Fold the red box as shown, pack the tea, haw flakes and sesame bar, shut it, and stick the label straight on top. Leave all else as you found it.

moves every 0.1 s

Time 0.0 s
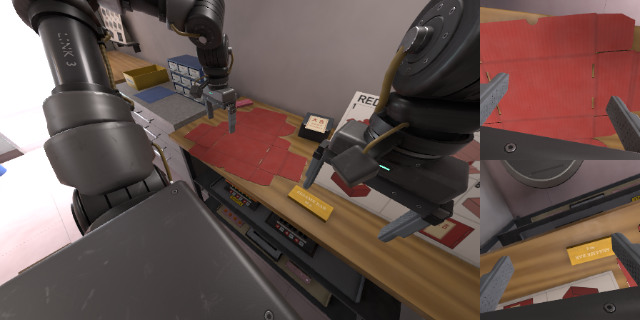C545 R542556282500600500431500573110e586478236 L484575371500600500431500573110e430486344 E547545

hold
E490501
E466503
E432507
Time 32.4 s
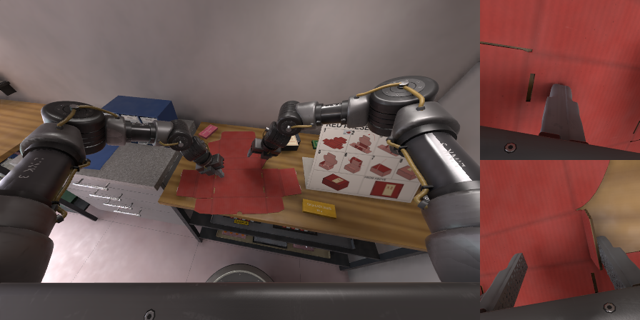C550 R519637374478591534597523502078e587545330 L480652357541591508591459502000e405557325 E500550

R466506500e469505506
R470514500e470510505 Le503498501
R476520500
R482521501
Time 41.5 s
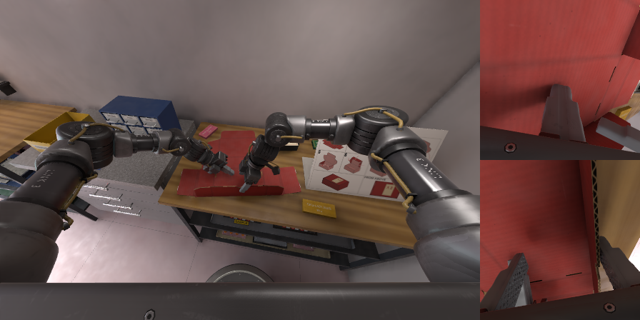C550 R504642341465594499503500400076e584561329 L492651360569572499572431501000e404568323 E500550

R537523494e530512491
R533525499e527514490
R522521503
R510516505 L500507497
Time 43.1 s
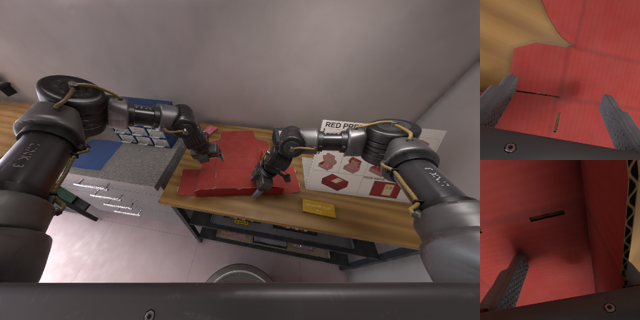C549 R515652341466594501503503400075e594567326 L466643373510595531599489501093e412544328 E500550

L480505512506497513500
hold
hold
hold
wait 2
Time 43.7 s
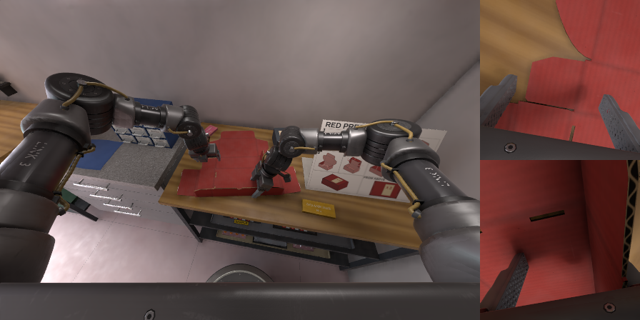C549 R515652341466594501503503400075e595567326 L463644375502594534600497503093e416544329 E500550

L501504503
L501505503
hold
hold
hold
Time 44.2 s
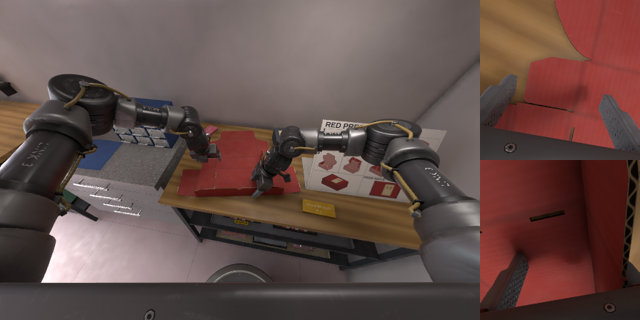C549 R515652341466594501503503400075e595567326 L463645375502594534600497503093e416544329 E500550

L499513502
L499523501500500501500
L499526501
L500518502
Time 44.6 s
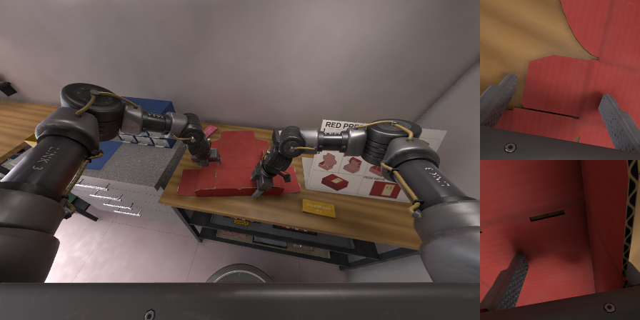C549 R515652341466594501503503400075e595567326 L463652375501594535600498503093e418549329 E500550

L500510501
L500505501500500500497
L502505501
L503505501499500500500
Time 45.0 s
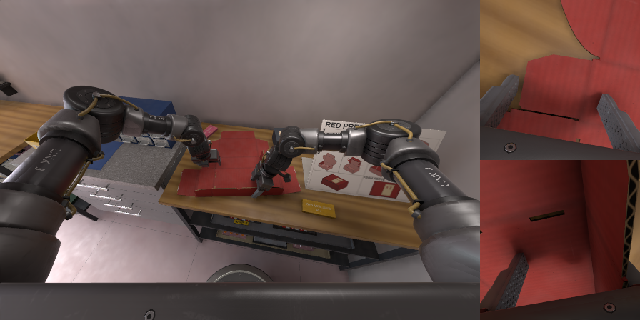C549 R515652341466594502503503400075e595567326 L463653375502594535600497503089e418551330 E500550

L502506501499500500497
hold
L501508501499500501497
L501510501499500503500
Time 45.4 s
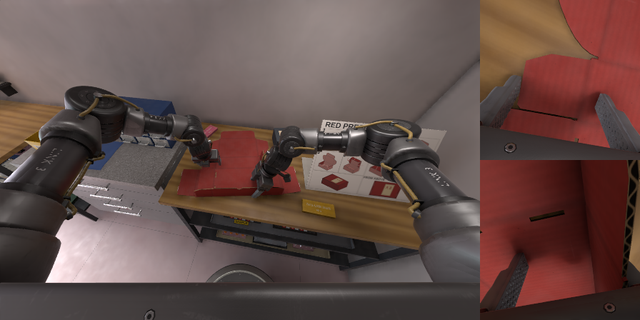C549 R515652342466594502503503400076e595567326 L463653375502594535600497503085e418551330 E500550

L501508501499500509497
L501505501498500516500
L501504501498500520500e547506505
Re497504501 L502504501498500520500e549509502
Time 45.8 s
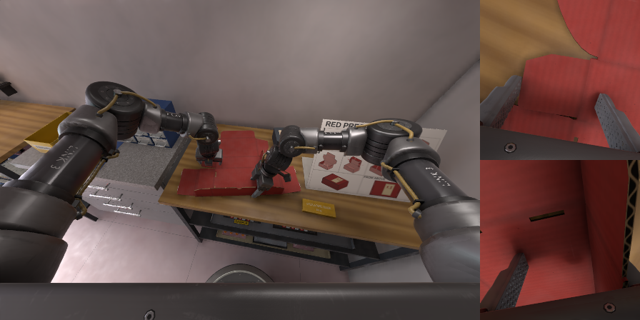C549 R515651342466594502503503400076e594566327 L464649376484592535599516503084e429548332 E500550

L502504501498500520500
L501504501498500520500
L501504501499500520500
L501504501499500518500
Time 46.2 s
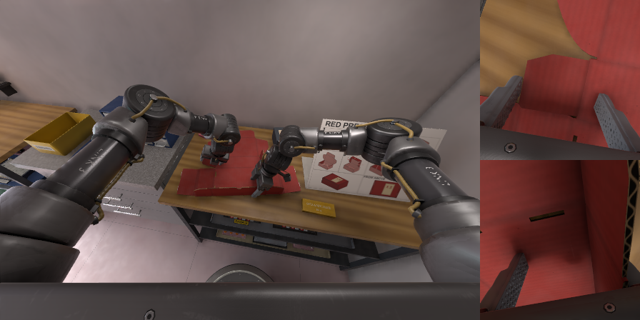C549 R515652342466594502503503400076e594567327 L465647376462586534592539503082e447551331 E500550

L497502501499500506500
L493501501499500492500
L490504501499500483500
L489508501500500481500
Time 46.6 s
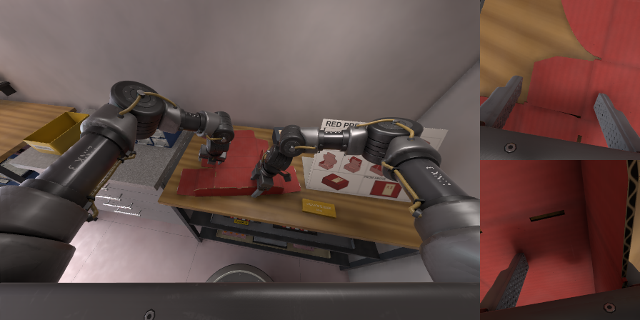C549 R515651341466594502503503400075e595566326 L463647375469589534595532503082e441549331 E500550

L494511501500500480497
L497510502500500480500
L500507502500500479500
L502503502500500479500
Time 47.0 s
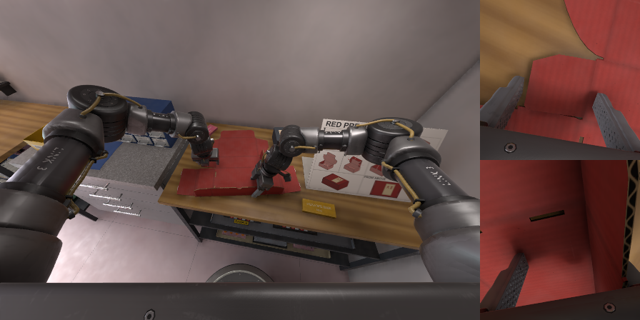C549 R515651341466594502503503400075e595566326 L462650375498594534600501504079e420550330 E500550

L506496502500500481500
L509489502500501484500
L514481502501501487500
L519477502500500489500
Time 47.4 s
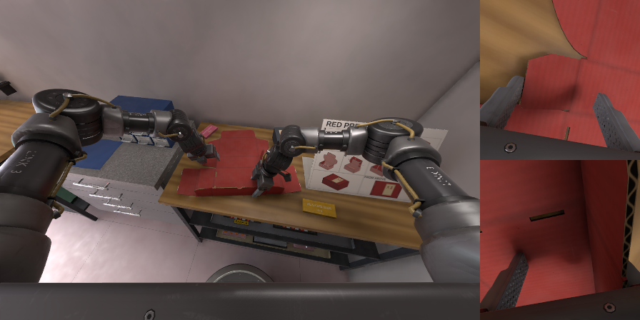C549 R515651341466594502503503400076e595566326 L464646375515592535598483503080e407550326 E500550

R499509500 L529476502500500492500e505486502
R499509500 L539479502e520487506
L543487502
L540496503
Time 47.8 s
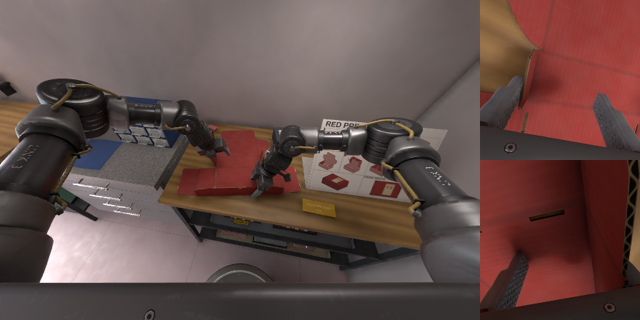C549 R515652341466594502502503400076e594566326 L478637375521591535597476503079e412546328 E500550

L534507502
L529514503
L523520502
L518523502
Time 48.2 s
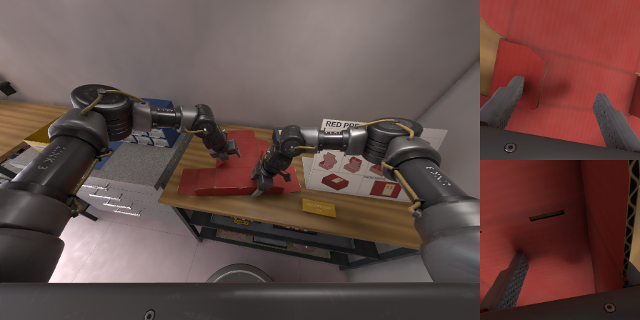C549 R515652341466594502503503400076e595566326 L490642376521591535597476503079e423550330 E500550

L511522502
L506517502
L501500502
L498484501
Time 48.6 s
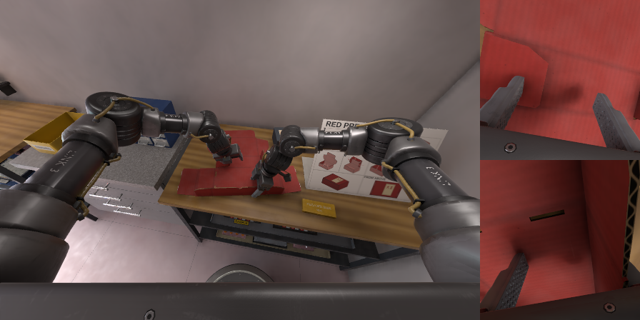C550 R515652341466594502503503400076e595566326 L492645376521591535597476503079e427554330 E500550

L497482502
L498493501
hold
hold
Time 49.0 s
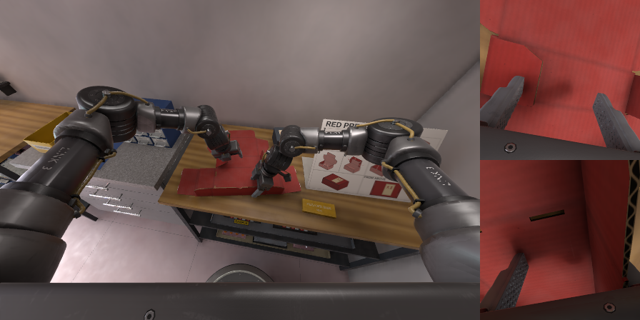C549 R515652341466594502503503400076e595566326 L491641376521591535597476503079e425551330 E500550

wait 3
L500501502
hold
hold
L495486495495491497490e494488500
L491473487490481493480e486481498
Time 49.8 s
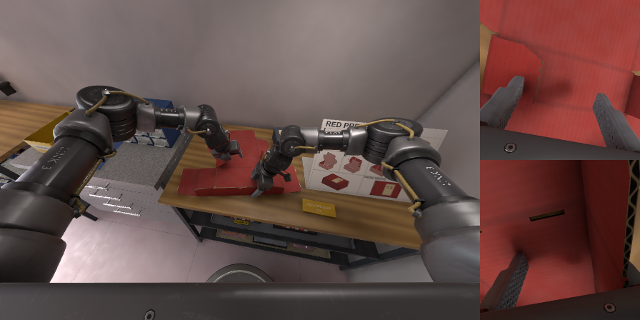C549 R515652341466594502503503400076e595566326 L491641376521591535597476504079e425550330 E500550

L486468481487475491500
L481477476486475491477
L476486472486475491500
L471495467486474491491
